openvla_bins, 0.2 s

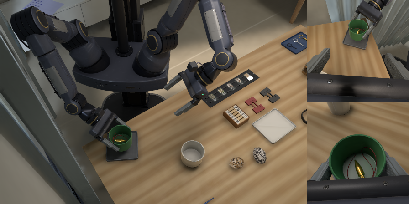R -125 143 1075, 75 61 26, -41 73 -54, 88. L 69 -9 967, -73 56 40, -27 -77 58, 110. Camera 1018, -2 -60 -80

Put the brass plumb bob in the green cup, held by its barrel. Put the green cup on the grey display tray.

128 131 132 128 129 127 186 128 128 128 128 128 128 254
